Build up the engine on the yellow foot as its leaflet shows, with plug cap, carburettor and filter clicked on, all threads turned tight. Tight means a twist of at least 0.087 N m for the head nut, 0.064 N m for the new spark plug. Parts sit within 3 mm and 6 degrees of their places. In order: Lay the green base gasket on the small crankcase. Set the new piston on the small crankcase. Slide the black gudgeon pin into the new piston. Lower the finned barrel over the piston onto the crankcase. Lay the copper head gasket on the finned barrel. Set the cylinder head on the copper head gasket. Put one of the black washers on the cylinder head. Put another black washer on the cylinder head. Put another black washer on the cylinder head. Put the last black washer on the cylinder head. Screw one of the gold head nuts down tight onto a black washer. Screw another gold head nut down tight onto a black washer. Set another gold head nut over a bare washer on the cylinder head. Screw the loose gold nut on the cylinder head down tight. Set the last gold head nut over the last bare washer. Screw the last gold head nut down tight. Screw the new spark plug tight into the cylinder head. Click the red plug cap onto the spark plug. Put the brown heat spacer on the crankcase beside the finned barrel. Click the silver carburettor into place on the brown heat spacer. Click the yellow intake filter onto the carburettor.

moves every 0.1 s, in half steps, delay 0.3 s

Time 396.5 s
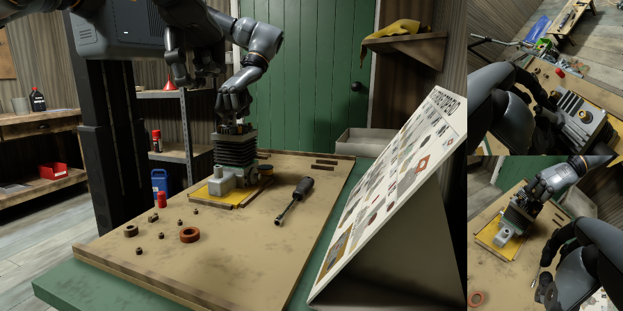C515 R481503366500600500551500586000t517535607i525557609m506544575r487540567e391466377 L497526432501600500585500552000t516464607i525442608m506455564r487458557e521467533

L497498503502574501500t500501500i500499500
L500498500503482499500t500502500i500498500
L504498502501410498500e526508578
L508498506499382497500
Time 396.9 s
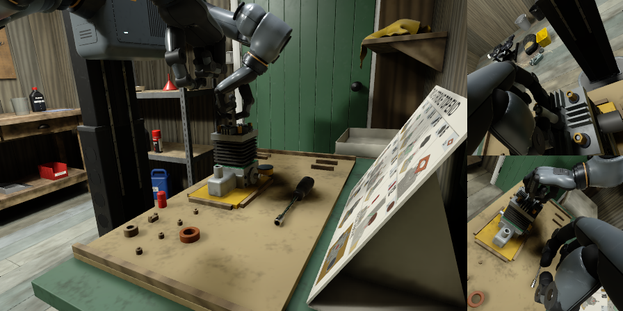C515 R481503366500600500551500586000t517535607i525557609m506544575r487540567e391466377 L496526432499600500595501468000t516465608i525442609m506455564r487458557e517463508

L508498506498380499500
L504500502497382501500
L503500499498386499500
L503498499498392499500
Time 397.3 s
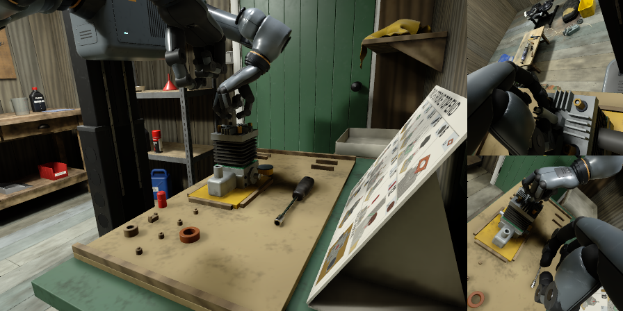C515 R482503367500600500551500586000t517535607i525557609m506544575r487540567e392466377 L497525433501600501591499541003t516467607i525440608m506455564r487458558e521466527

L500498500497396501500e475542563
L498500504496394500500
L500498504496390498500t500501500m500500501
L498496504496384498500
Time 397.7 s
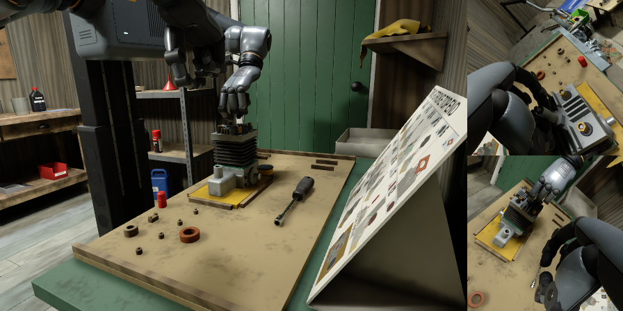C515 R481503366500600500551500586000t517535607i525557609m506544575r487540567e392466377 L498526433500600502534498594003t516467607i525440608m506455564r487458558e519470543

L497496501496380498500t501498500i500499500m500501510r500501508
L497498501497378497500t501495500m500501511r500501509
L497500501499378497500i500499501r500501507
L497498501499378497500t501499499i500501500e423554408
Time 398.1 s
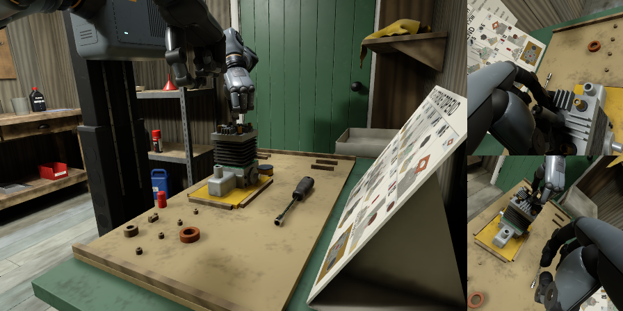C515 R482503367500600500551500586000t517535607i525557609m506544575r487540567e392466377 L498526434499600501463499593003t516467607i525440608m506455565r487458558e510484545

L496498500499386497500t502497498i500505498m500500498r500500499
L497498497499458497500t502493496i499508496m500500497r500500497
L502498495501552498500t502492496m500500497e537480539
L506498496501606498500t502492496i499507497m500500497r500500497
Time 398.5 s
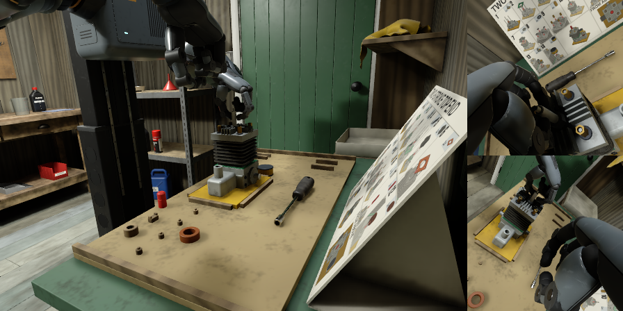C515 R481503367500600500551500586000t517535607i525557609m506544575r487540567e392466377 L498526435499600499405499530001t516465608i525440609m506456575r487460566e494499531

L505498498498618499500m500500497r500500497e577444586
L504498495497620501500m500500497r500500497
L502498495499618502500m500500497r500500497
L502496496497578501500m500500497r500500497
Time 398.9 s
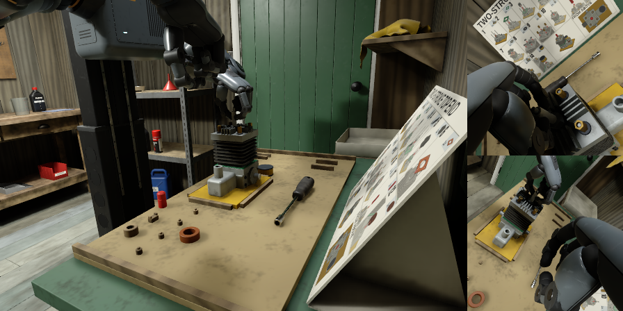C515 R481503367500600500551500586000t517535607i525557609m506544575r487540567e392466377 L497526434500600501422500563000t516465607i525442608m506456571r487460563e497497534

L503496497497532501500
Lm500500497r500499498
hold
L501498498498502499500
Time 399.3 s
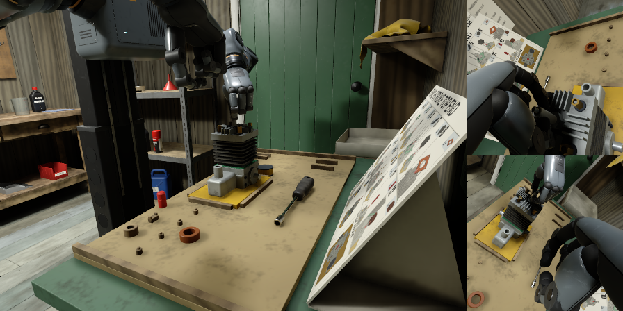C515 R481503367500600500551500586000t517535607i525557609m506544575r487540567e392466377 L498526433500600500480500598000t516465607i525442608m506456567r487460559e510484546

L502498496500538500500m500499499r500499499
L500500496500582500500
L500500496499602502500
L500498496499602502500
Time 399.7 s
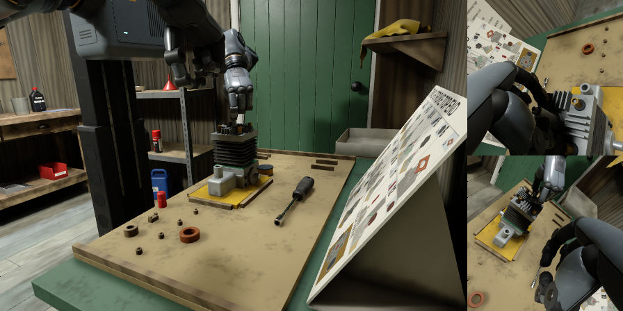C515 R481503367500600500551500586000t517535607i525557609m506544575r487540567e392466377 L498526433501600500492500600000t516465607i525442608m506456564r487459557e512480546

L500498496500602500500
L497498497500604500500
L497498497501608503500
L495498496501614503500
